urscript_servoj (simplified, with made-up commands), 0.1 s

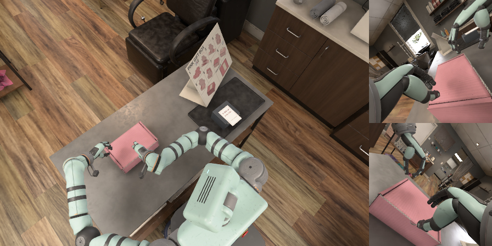R joints 74 16 -56 106 66 -136 128, 501 56 152, 28 0 -96, 96 -1 28, 44, tips 13 11 105, 18 67 105, 3 68 105. L joints 63 52 -39 73 133 -71 -19, 603 163 141, -4 -40 -92, -50 80 -33, 13, tips 13 -26 104, 18 -53 105, 4 -52 105. Torso joints 237. Base. Camera 77 187 1252, 33 -33 -89, -65 -76 4
right: servoj([1.2940, 0.2834, -0.9698, 1.8547, 1.1494, -2.3796, 2.2288])
right: rq_move(116)
right: set_thumb([0.013, 0.011, 0.105])
right: set_index([0.018, 0.067, 0.105])
right: set_middle([0.003, 0.068, 0.105])
left: servoj([1.1070, 0.9033, -0.6840, 1.2656, 2.3232, -1.2414, -0.3322])
left: rq_move(213)
left: set_thumb([0.013, -0.026, 0.104])
left: set_index([0.018, -0.053, 0.105])
left: set_middle([0.004, -0.052, 0.105])
set_torso([0.237])
set_base([0.000, 0.000, 0.0000])

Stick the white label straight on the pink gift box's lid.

right: servoj([1.2941, 0.2834, -0.9704, 1.8533, 1.1485, -2.3779, 2.2277])
right: rq_move(115)
right: set_middle([0.003, 0.067, 0.105])
left: servoj([1.0750, 0.9463, -0.6564, 1.2666, 2.3425, -1.2511, -0.3417])
set_base([-0.005, -0.005, -0.0307])
